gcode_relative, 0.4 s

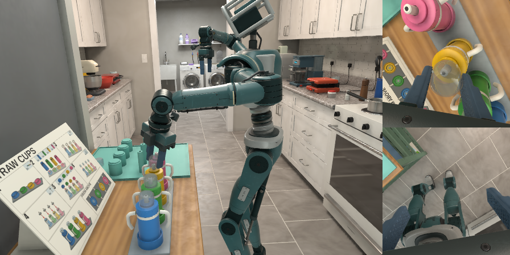R 316 -156 371, 0 0 -100, 0 -100 0, 110. L 221 609 166, 27 -9 -96, -90 32 -29, 40. Base. Camera -205 1281 522, 38 -87 -30, -92 -39 -3

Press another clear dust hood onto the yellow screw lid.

T2 G91 G1 X-1.4 Y0.5 Z-4.5 A0.0 B0.0 C0.0 S24.9
